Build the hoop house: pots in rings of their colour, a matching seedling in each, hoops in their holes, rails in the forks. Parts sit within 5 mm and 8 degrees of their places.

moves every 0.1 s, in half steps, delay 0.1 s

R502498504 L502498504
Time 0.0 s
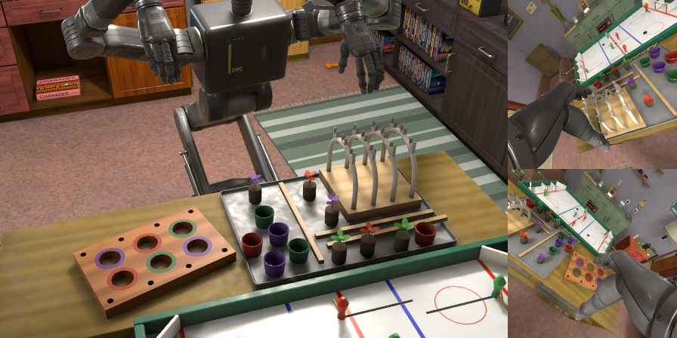C536 R446651569500600500539500408096t515488623i521606624m504606625r487607622l472604602e384652621 L557668581500600500461500592096t515512623i521394624m504394625r487393622l472396602e589655662

R502492504 L500492504
R499478506498500500500e507496491 L499476506498500500500e493502491
R499458508e509488487 L499458508e485498489
R499446510e513474487 L499446508e479486490
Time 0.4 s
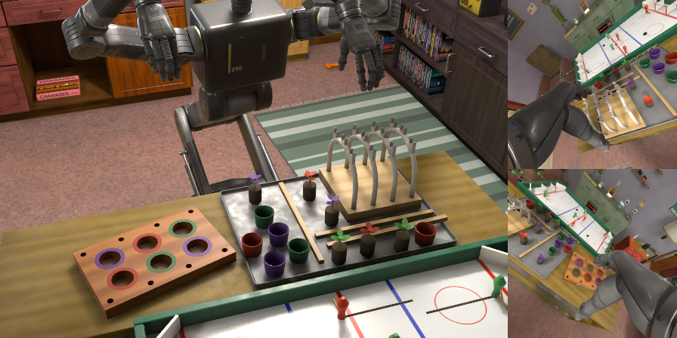C536 R446649569500600500539500408096t515488623i521606624m504606625r487607622l472604602e384652620 L557665582500600500461501592096t515512623i521394624m504394625r487393622l472396602e588655661

R499442508e515464491 L499444506e475476492
R502450504e512464495 L502450504e478472496
R502458500e508466499 L502458500e482472498
R502462500e506468501 L502464500e484474499
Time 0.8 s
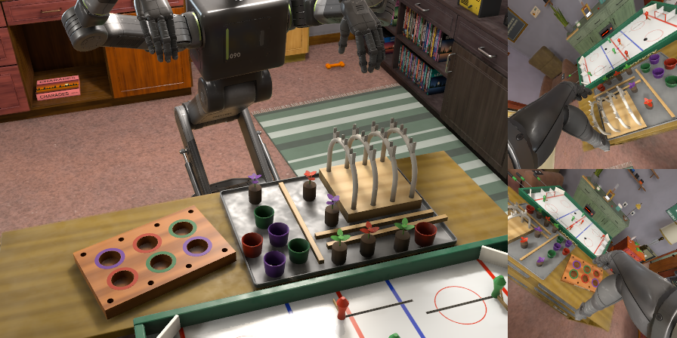C536 R446638570500600499539499408096t515488623i521606624m504606625r487607622l472604602e387645618 L557654583500600499461501592096t515512623i521394624m504394625r487393622l472396602e584651660

R502462500e504468500 L502464500e486476499
R502458502e504464500 L502460502e484472501
R502454502e506460501 L502454502e482466500
R502454502e508460501 L502456502e482468498
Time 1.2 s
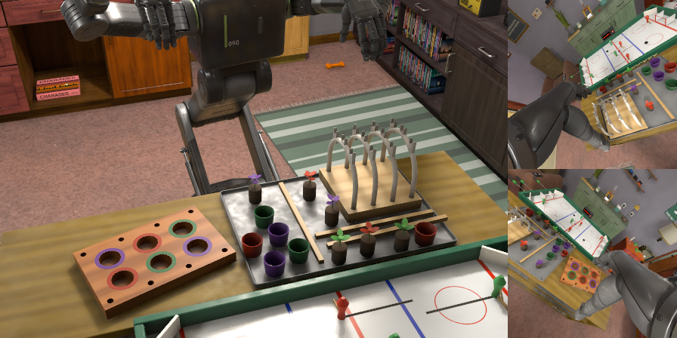C536 R446630570500600499539499408096t515488623i521606624m504606625r487607622l472604602e388638619 L557646582500600499461501592096t515512623i521394624m504394625r487393622l472396602e581645660

R504460500e508466499 L502462500e482474496
R504466498e506470497 L502468500e482480494
R504474500e502474498 L502476500e484484495
R502486500500500500500e500490498 L502488500e484498495
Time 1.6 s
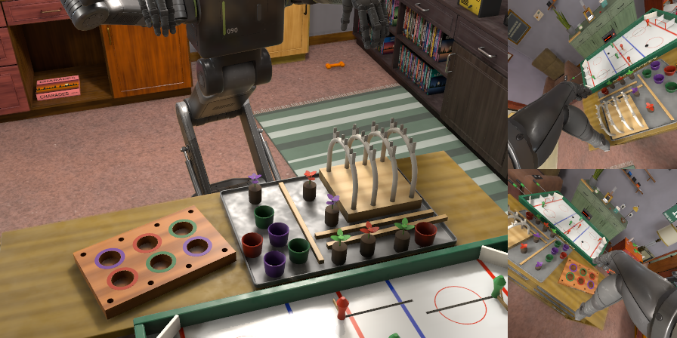C536 R446622569500600500539500408096t515488623i521606624m504606625r487607622l472604602e390631618 L557638582500600500461500592096t515512623i521394624m504394625r487393622l472396602e577639659

L502498502502500500500e489508493
Le492506495
hold
hold
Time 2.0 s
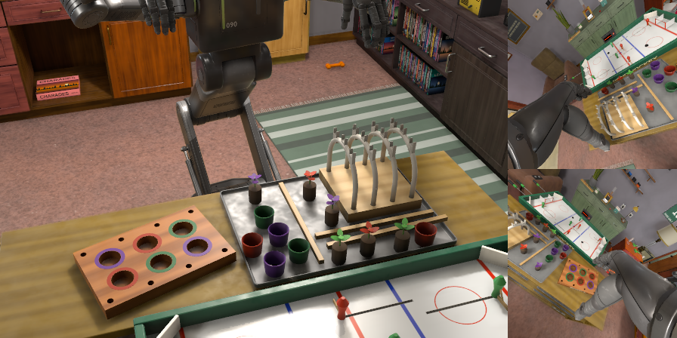C536 R446622569500600500539500408096t515488623i521606624m504606625r487607622l472604602e389629618 L557638581500600501461499592096t515512623i521394624m504394625r487393622l472396602e575639658

R502494504500500500500
B502501501
B508503503
B519507506
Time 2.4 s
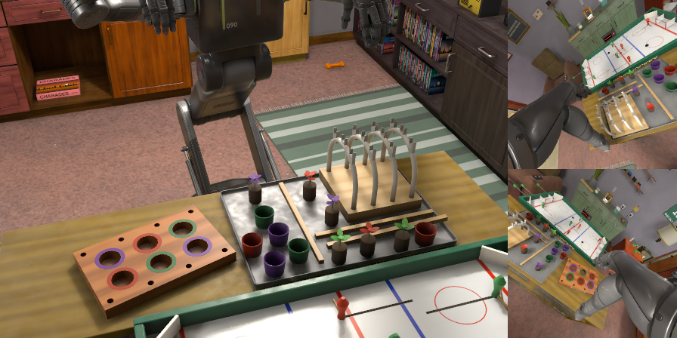C536 R446622569500600500539500408096t515488623i521606624m504606625r487607622l472604602e390629618 L557638581500600500461500592096t515512623i521394624m504394625r487393622l472396602e576639658

B531512509
B541517513
B548520515
B553522517
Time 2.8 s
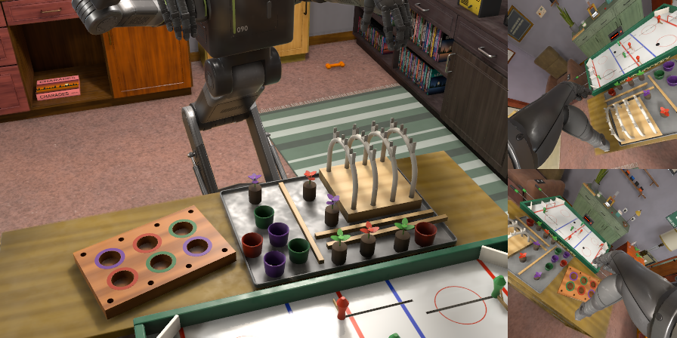C536 R461622557501600500542500409096t515488623i521606624m504606625r487607622l472604602e402629606 L572638573500600500458500591096t515512623i521394624m504394625r487393622l472396602e586639652

B556523518
L495494506 B557523518
B553522517
B548520515
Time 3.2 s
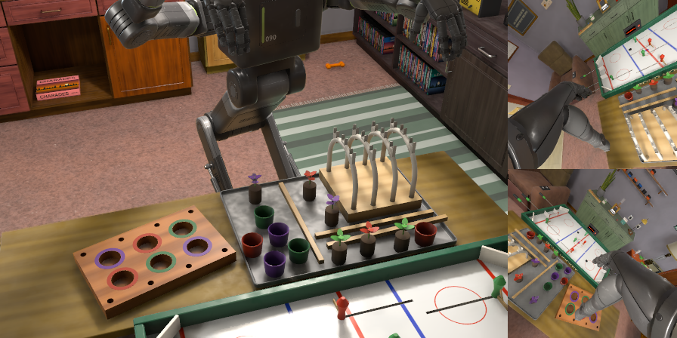C536 R489622537500600500546500411096t515488623i521606624m504606625r487607622l472604602e425629585 L598638560500600501453499588096t515512623i521394624m504394625r487393622l472396602e607639640

B542517514
B533513510
B522509507
B511504503
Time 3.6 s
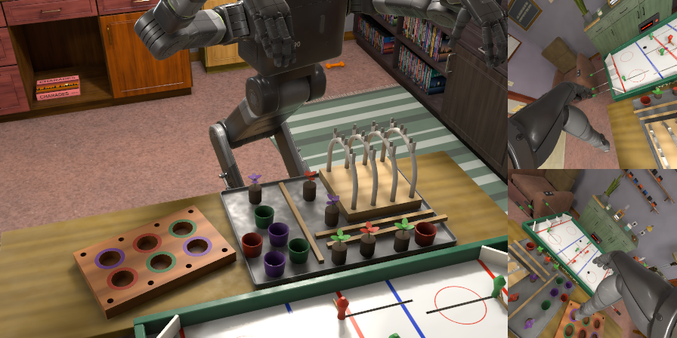C536 R508622525500600500550500413096t515488623i521606624m504606625r487607622l472604602e444629569 L617638551500600501450499587096t515512623i521394624m504394625r487393622l472396602e624639631

hold
hold
hold
hold
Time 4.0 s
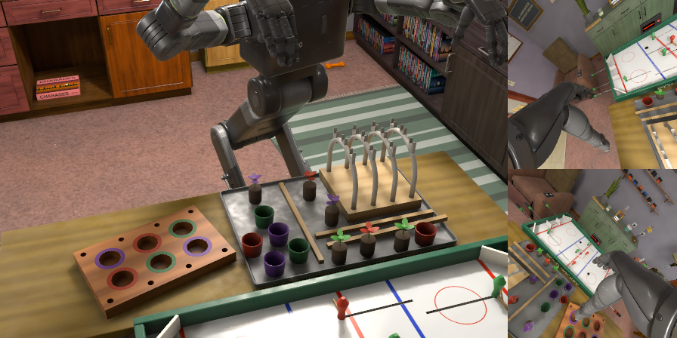C536 R508621525501600500550500413096t515488623i521606624m504606625r487607622l472604602e447629567 L617637552500600500450500587096t515512623i521394624m504394625r487393622l472396602e627639630

hold
hold
hold
hold
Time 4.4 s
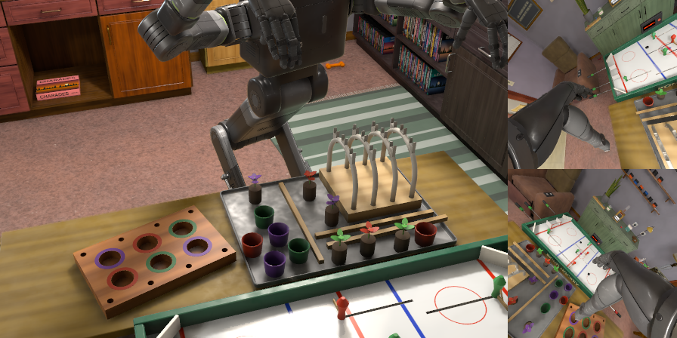C536 R510622524500600500550500413096t515488623i521606624m504606625r487607622l472604602e447629566 L619638551500600501450499586096t515512623i521394624m504394625r487393622l472396602e626639630

hold
hold
hold
Rr500497501
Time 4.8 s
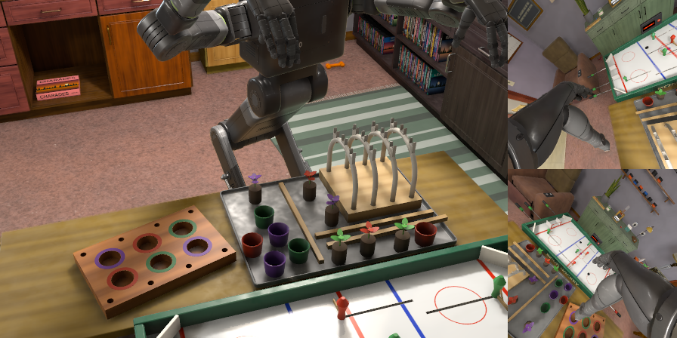C536 R509622525500600500550500413096t515488623i521606624m504606625r487607622l472604602e447629567 L618638551500600500450500587096t515512623i521394624m504394625r487393622l472396602e626639630

Ri501500500m501500500r500476499l501488505
Ri502500500m502500500r501442481l505457504
Rr502439455l507437481
Ri502500500r503460449l506449455
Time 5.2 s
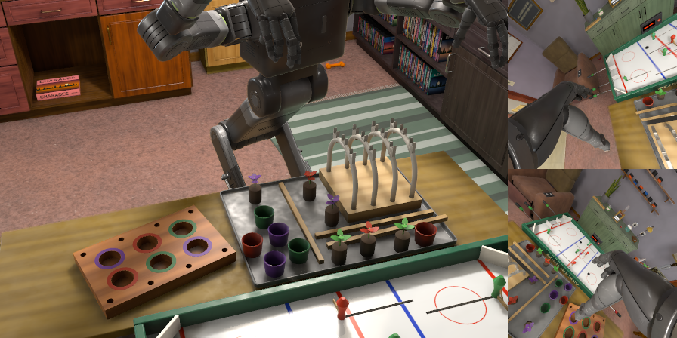C536 R509622525500600500550500413096t515488623i522605624m505606625r487565615l475577609e447629567 L618638551500600501450500587096t515512623i521394624m504394625r487393622l472396602e626639630

Rl502476457
Rr501499487l500498476
Rl501500494
Rr500500496l501500496
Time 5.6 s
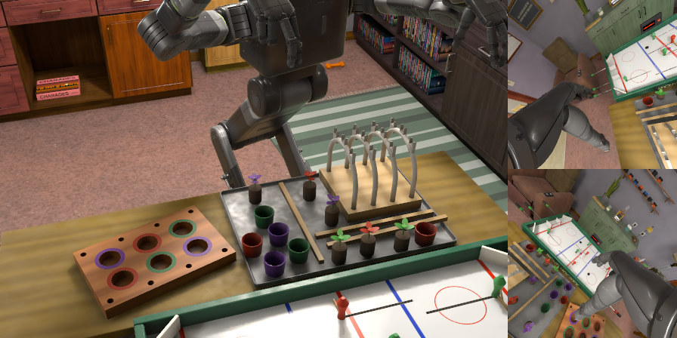C536 R509622525500600500550500413096t515488623i524605624m506606625r490540570l478539563e447629567 L618638551500600500450500587096t515512623i521394624m504394625r487393622l472396602e626639630

R504498504500500498500
R507500507503500494500r500500498
R511500509505502490500r500500499
R517502512509502485500e494504501
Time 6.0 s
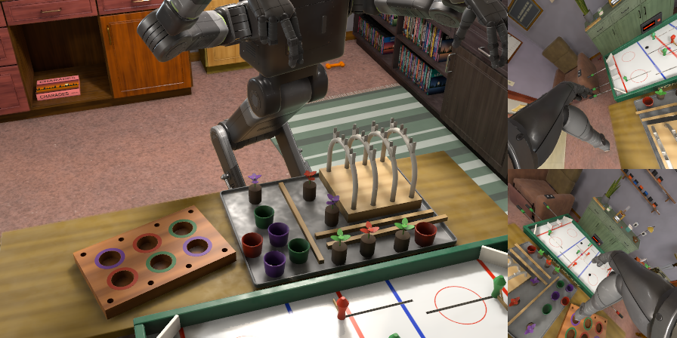C536 R510622525503600501550500413096t515488623i524605624m506606625r490540567l479539560e447630566 L618638551500600500450500587096t515512623i521394624m504394625r487393622l472396602e626639630

R525502516512502479500e490506503
R528502519514504473500e488508503
R532502523519504470500e486514503
R538500528525506464500e484514505
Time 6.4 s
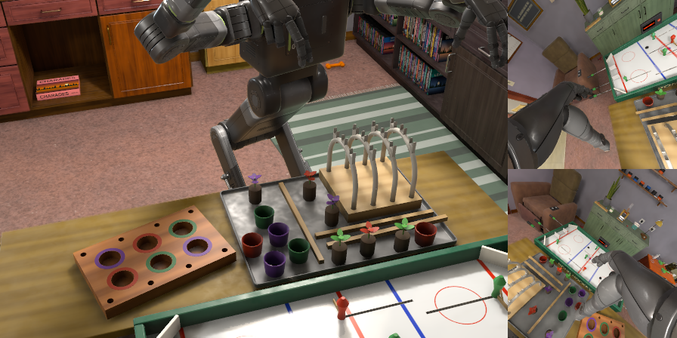C536 R516623528519598510548500412096t515488623i524605624m506606625r490540566l479539560e445631567 L618638551500600500450500587096t515512623i521394624m504394625r487393622l472396602e626639630

R539496534532506461500e481512506
R541490538538508457500e481512506
R540484542547510452500e477516508
R538476546555512451500e475518510
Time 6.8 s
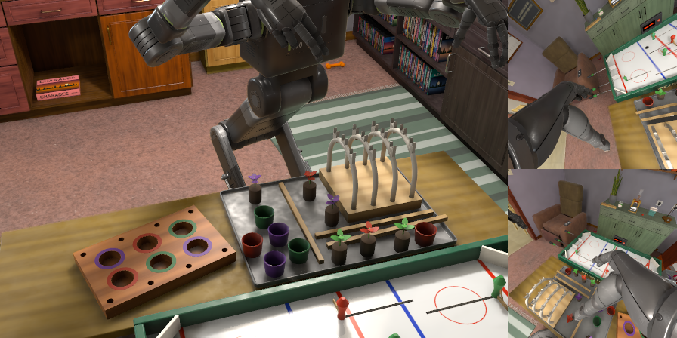C536 R525621535546583531544508411096t515488623i524605624m506606625r490540566l479539560e441634568 L618638551500600500450500587096t515512623i521394624m504394625r487393622l472396602e626639629

R532468545561514449500e475520510
R528458545571514448500e473522512
R522450542581514447500e471526513
R513440535589514448500e470522515
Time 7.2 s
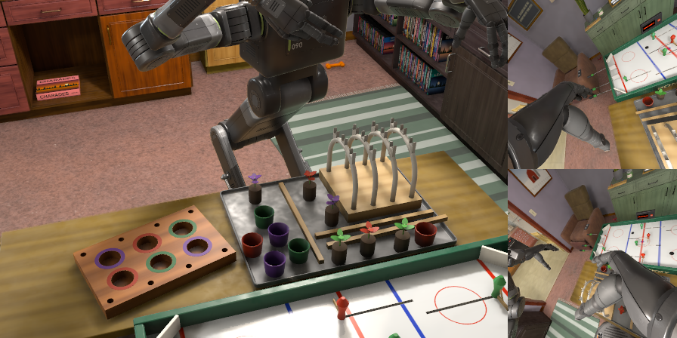C536 R533613545574541554543533416096t515488623i524605624m506606625r490540566l479539560e436638570 L618638551500600501450500587096t515512623i521394624m504394625r487393622l472396602e626639629

R504434526597514449500e468520519
R493430513607512449500e468524519
R480430498617508452500e468526521
R470434481625506453500e468524523
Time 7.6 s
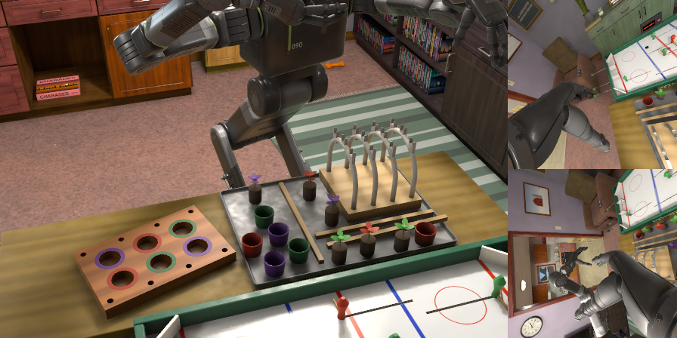C536 R533597548582472550555566448096t515488623i524605624m506606625r490540566l479539560e430642574 L618638551500600500450500587096t515512623i521394624m504394625r487393622l472396602e626639630

R459442462631504454500e467520527
R453456447635500454500e467518529
R444470435639494452500e467518531
R441490424641492451500
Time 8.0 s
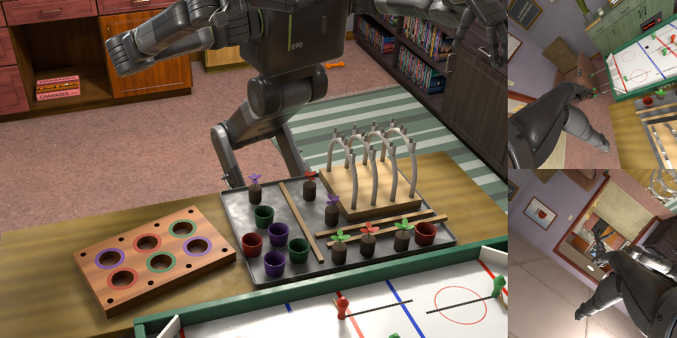C536 R523585537563423495577563512096t515488623i524605624m506606625r490540566l479539560e423646579 L618638551500600501450500587096t515512623i521394624m504394625r487393622l472396602e626639630

R438512414643490449500
R440534410644490445500
R442556410644492441500
R448574411642496439500
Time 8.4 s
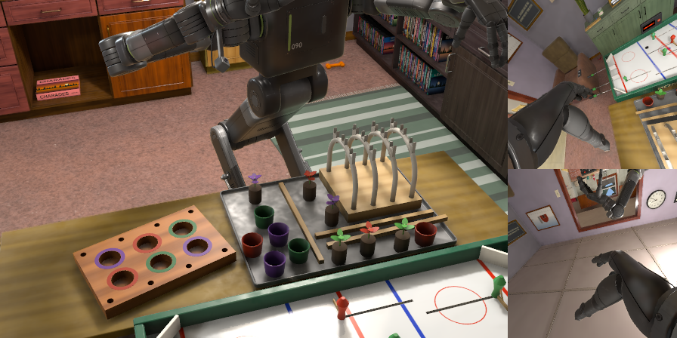C536 R509590516539446425586493550096t515488623i524605624m506606625r490540566l479539560e417649585 L618638551500600500450500587096t515512623i521394624m504394625r487393622l472396602e626639630

R459586420632502442500
R470590431617508448500
R479592444602514455500
R488592455592520464500
